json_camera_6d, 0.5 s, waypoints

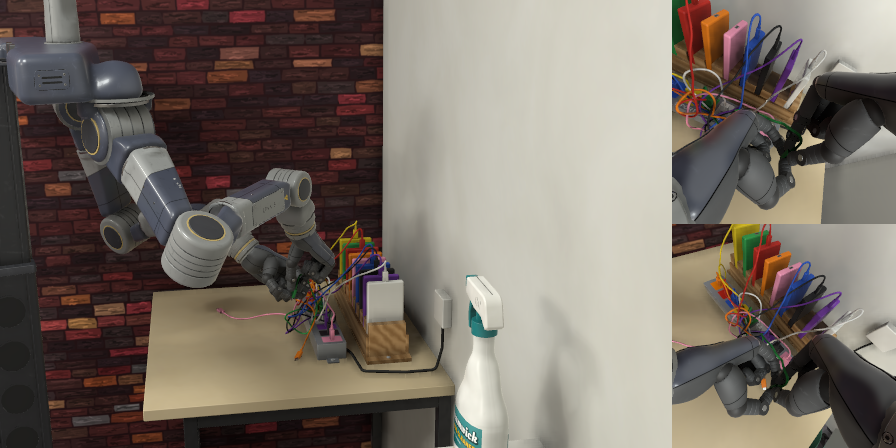R -75 122 1767, -35 88 31, 80 11 59, 0, tips 16 34 124, 17 51 125, 7 44 64, -10 41 57, -21 40 52. L -83 151 1769, 34 74 -58, -75 -15 -64, 0, tips 17 -37 106, 20 -53 108, 6 -45 62, -10 -43 56, -22 -42 51. Base. Camera 739, -1 -97 -26
{"right": {"position": [-0.075, 0.122, 1.767], "rotation": [-0.490, -0.455, 0.744, 0.800, 0.105, 0.591], "gripper": 0.000, "thumb": [0.016, 0.034, 0.124], "index": [0.017, 0.051, 0.125], "middle": [0.007, 0.044, 0.064], "ring": [-0.010, 0.041, 0.057], "little": [-0.021, 0.040, 0.052]}, "left": {"position": [-0.083, 0.151, 1.769], "rotation": [0.560, -0.657, -0.505, -0.754, -0.152, -0.639], "gripper": 0.000, "thumb": [0.017, -0.037, 0.106], "index": [0.020, -0.053, 0.108], "middle": [0.006, -0.045, 0.062], "ring": [-0.010, -0.043, 0.056], "little": [-0.022, -0.042, 0.051]}, "base": [0.000, 0.000, 0.000]}

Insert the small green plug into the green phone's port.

{"right": {"position": [-0.072, 0.123, 1.767], "rotation": [-0.492, -0.448, 0.746, 0.802, 0.100, 0.589], "gripper": 0.000, "thumb": [0.016, 0.047, 0.120], "index": [0.019, 0.038, 0.120], "middle": [0.007, 0.045, 0.063], "ring": [-0.010, 0.042, 0.056], "little": [-0.021, 0.042, 0.051]}, "left": {"position": [-0.084, 0.151, 1.769], "rotation": [0.560, -0.657, -0.505, -0.755, -0.153, -0.638], "gripper": 0.000, "thumb": [0.018, -0.043, 0.103], "index": [0.020, -0.048, 0.105], "middle": [0.006, -0.045, 0.062], "ring": [-0.010, -0.043, 0.055], "little": [-0.021, -0.041, 0.051]}, "base": [0.000, 0.000, 0.000]}
